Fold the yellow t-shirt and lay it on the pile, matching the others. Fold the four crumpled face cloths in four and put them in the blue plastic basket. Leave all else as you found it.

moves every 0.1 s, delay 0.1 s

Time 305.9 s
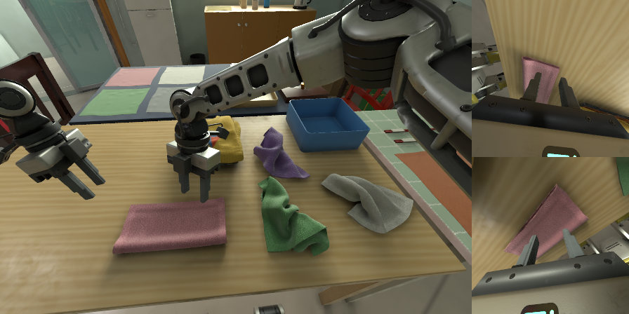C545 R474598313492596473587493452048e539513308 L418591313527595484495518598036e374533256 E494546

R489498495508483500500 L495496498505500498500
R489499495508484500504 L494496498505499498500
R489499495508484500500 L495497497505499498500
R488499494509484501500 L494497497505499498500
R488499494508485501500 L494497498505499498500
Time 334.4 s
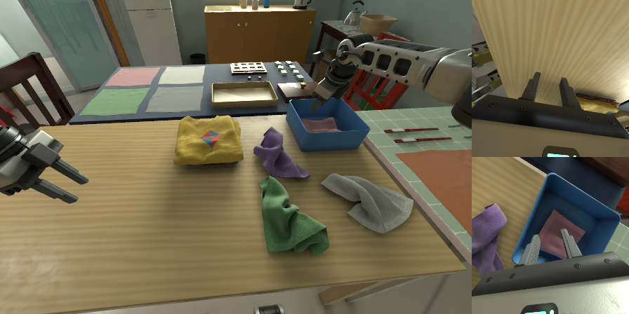C545 R571587393497593536575478563042e586528303 L413588310534594502493500600039e369532241 E494546

R509503498499516506500
R508504499498516505500
R508504499498515505503
R509506498498514505500
R510509498498515504500
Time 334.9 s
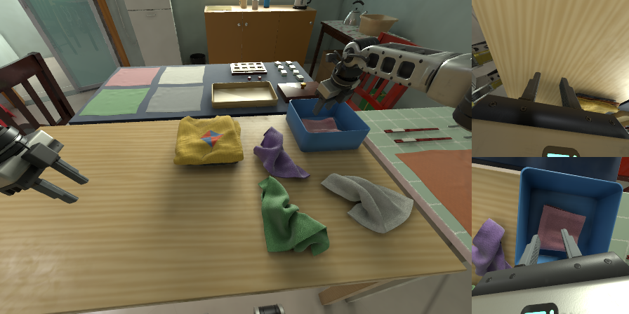C545 R575589392498594534592489538045e587529302 L413588310534594502493500600039e369532241 E494546

R510513498498515504500
R509515498498515505500
R509516498498514505500
R508516498498512504500
R506516498498508503500
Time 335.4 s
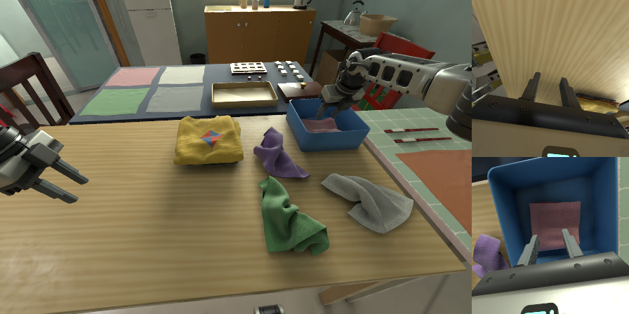C545 R580596391498595531599498511045e587533303 L413587310534594502493500600039e369532241 E494546

R504514499499505502500
R502513499499503501500
R500512499
R500512499
R500511500
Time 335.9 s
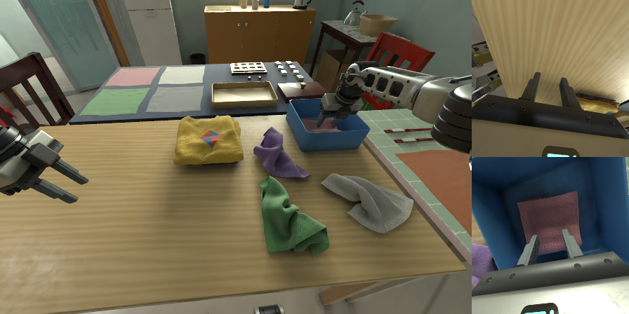C545 R582604390498596529600502501045e585537303 L413588310534594502493500600039e369532241 E494546

R500511500499500500500
R500510499
R500507499
R500505500
R500503500
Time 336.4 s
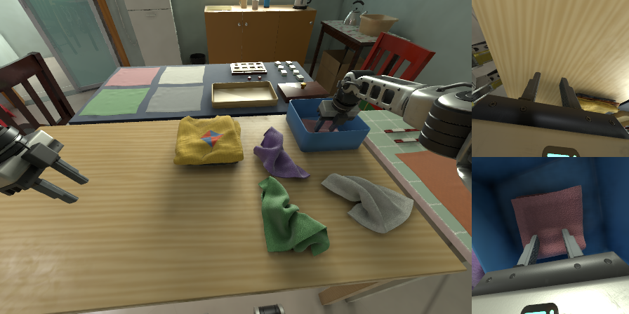C545 R582609390498596528600502501045e582540304 L413588310534594502493500600039e369532241 E494546

hold
R501500500500500499500
hold
hold
R500500499499500500500
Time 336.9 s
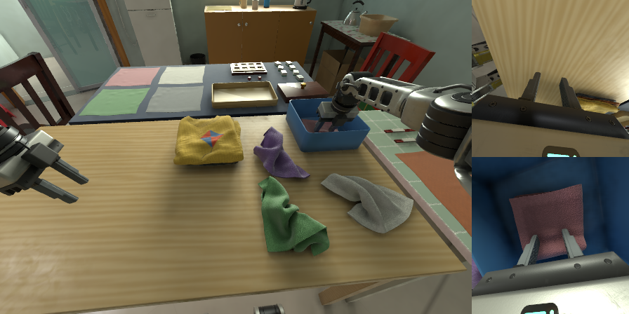C545 R582610390498596528600501501045e582541304 L413588310534594502493500600039e369532241 E494546

R500500497
R500500495499500500500
R501500494498500500500
R501500494498500500500
R500500494498500500500
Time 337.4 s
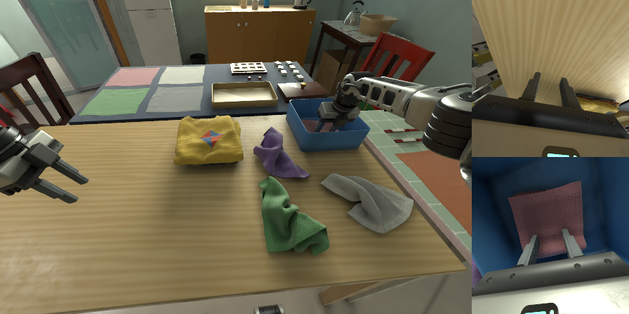C545 R583610388498597526600501501045e583540303 L413587310534594502493500600039e369532241 E494546

R501500493498500500500
R500500493498500500500
R500500494498500500500
R501500495498500500500
R501500495
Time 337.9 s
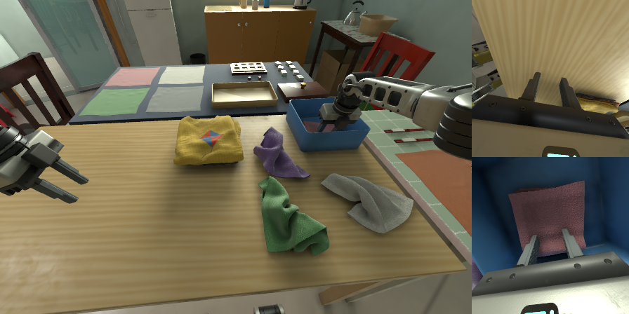C545 R583610384499597522600501501045e587539302 L413587310534594502493500600039e369532241 E494546

R500500496499500500500
hold
hold
hold
R500496500
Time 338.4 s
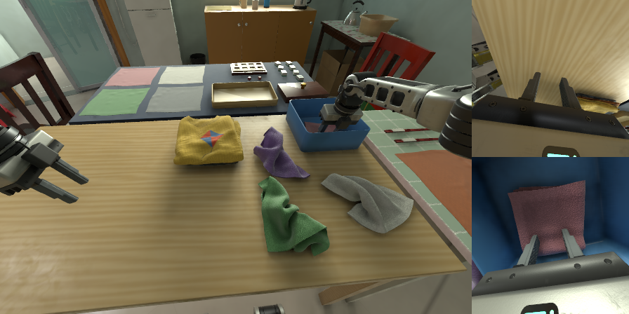C545 R583610383499598521600501501045e588539301 L413588310534594502493500600039e369532241 E494546

R500490500
R500484500
R500482500
R500480500e503487501
R500480500
